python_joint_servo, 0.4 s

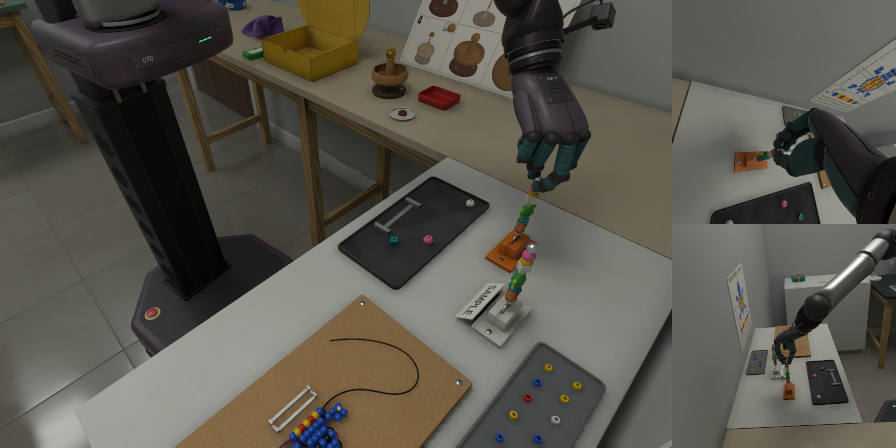R joints -8 72 29 45 -70 59 86, 773 152 150, 0 0 -100, 79 -62 0, 5, tips 16 36 124, 25 55 126, 6 59 126, -10 43 56, -22 42 51. Torso joints 767. Camera 842 -355 477, -48 55 -68, 78 63 -4
arm.servo_j([-0.146, 1.262, 0.500, 0.780, -1.221, 1.037, 1.509])
arm.gripper.move(0.005)
arm.move_thumb(0.016, 0.036, 0.124)
arm.move_index(0.025, 0.055, 0.126)
arm.move_middle(0.006, 0.059, 0.126)
arm.move_ring(-0.010, 0.043, 0.056)
arm.move_little(-0.022, 0.042, 0.051)
torso.move(0.767)

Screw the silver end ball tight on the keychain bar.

arm.servo_j([-0.147, 1.262, 0.500, 0.780, -1.220, 1.036, 1.508])
arm.gripper.move(0.020)
arm.move_thumb(0.015, 0.031, 0.124)
arm.move_index(0.024, 0.065, 0.126)
arm.move_middle(0.006, 0.065, 0.125)
arm.move_ring(-0.010, 0.042, 0.061)
arm.move_little(-0.021, 0.041, 0.055)
